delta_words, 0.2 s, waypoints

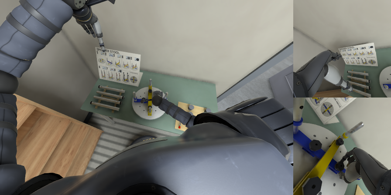R 86 748 378, 18 98 1, -1 -1 100, 16, tips 6 26 122, 16 70 125, 7 44 65, -10 42 59, -22 41 53. L -211 280 447, 0 100 0, 34 0 -94, 96, tips 15 12 123, 21 -106 124, 4 -106 125, -13 -107 122, -28 -104 102. Base. Head -20 62. Camera 820, 0 88 47, 100 0 0

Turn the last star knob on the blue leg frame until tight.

R left 1 ccw 3 close 1t500500500i500499500m500500500r500500500l500500499 L right 0 B500500500 E501500
